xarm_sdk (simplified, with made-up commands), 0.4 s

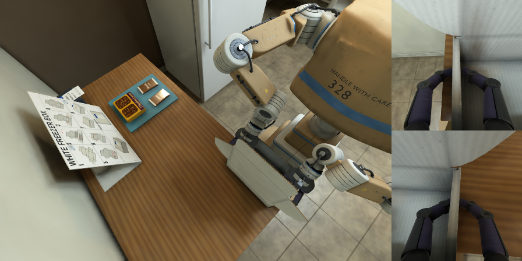R 438 -184 844, 66 3 -75, 0 -100 -4, 4, tips 0 -11 146, 0 10 146. L 440 39 851, 71 0 -70, -2 -100 -2, 15, tips 0 17 145, 0 -14 146. Base. Camera 667 -76 1574, -25 -38 -89, -73 67 -8
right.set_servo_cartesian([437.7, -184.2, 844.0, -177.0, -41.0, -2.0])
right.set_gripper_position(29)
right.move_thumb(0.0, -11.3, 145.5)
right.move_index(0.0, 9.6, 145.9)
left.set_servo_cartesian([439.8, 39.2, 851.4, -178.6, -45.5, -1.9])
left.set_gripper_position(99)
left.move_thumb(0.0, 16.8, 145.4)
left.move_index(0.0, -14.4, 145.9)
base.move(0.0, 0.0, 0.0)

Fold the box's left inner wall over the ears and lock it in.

right.set_servo_cartesian([443.0, -184.2, 847.8, -183.0, -44.6, 2.0])
right.set_gripper_position(106)
right.move_thumb(0.0, -17.4, 146.0)
right.move_index(0.0, 15.4, 146.3)
left.set_servo_cartesian([439.9, 39.5, 851.7, -178.7, -45.5, -1.8])
left.set_gripper_position(72)
left.move_thumb(0.0, 18.9, 146.4)
left.move_index(0.0, -8.2, 146.5)
